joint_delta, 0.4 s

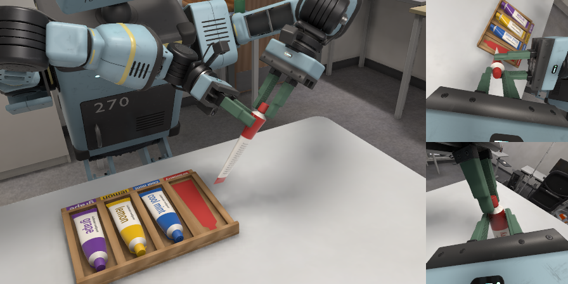R joints 147 0 -106 109 -140 69 -105, 513 148 181, 84 39 -37, 54 -69 48, 36. L joints -35 130 81 95 133 -74 -31, 518 174 204, 0 -58 -81, -96 -21 16, 25. Torso joints 383. Base. Camera 1117 -204 553, -78 35 -51, 43 90 -5

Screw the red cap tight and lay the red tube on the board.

R500500500500500500500494 L546507434499535524802500 B500500500
